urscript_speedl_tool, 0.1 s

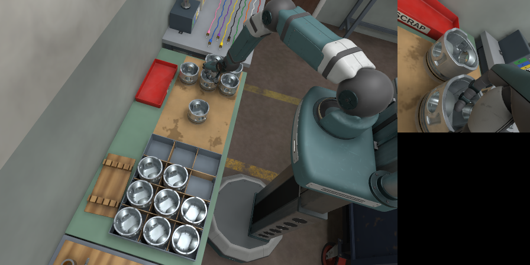R 186 992 905, 14 99 6, -61 4 79, 62, tips 16 6 125, 20 53 121, 4 114 123. Base. Camera 1069, 11 86 50, 99 -12 0

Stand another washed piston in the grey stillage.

speedl(in_tool([0.001, 0.000, -0.006, 0.00, 0.00, 0.00]), a=5)
rq_move(133)
set_thumb([0.000, 0.000, 0.000])
set_index([0.004, -0.010, 0.001])
set_middle([0.000, -0.016, 0.011])
set_base([0.000, 0.000, 0.00])
